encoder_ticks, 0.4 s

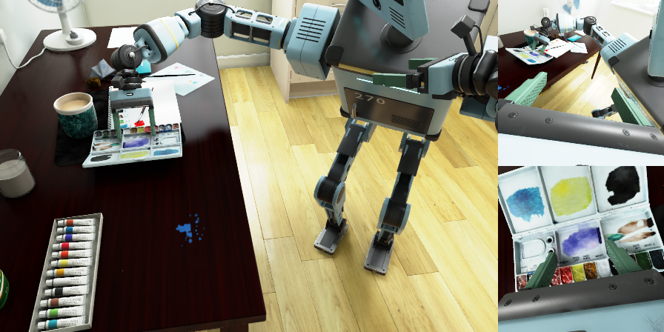R joints -3 104 31 70 -43 61 -62, 577 -584 785, 47 38 -80, 63 -78 -1, 82. L joints 125 31 -43 92 -44 80 -38, 469 50 1082, -33 -88 -33, -93 37 -6, 110. Torso joints 198. Camera 1241 142 1452, -67 -37 -65, -48 88 0
2010,3237,2397,2845,1561,2742,1344,82,3472,2396,1562,3099,1547,2957,1617,110,198

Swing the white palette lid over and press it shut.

2018,3235,2395,2860,1555,2736,1357,75,3470,2398,1557,3099,1540,2951,1622,70,198
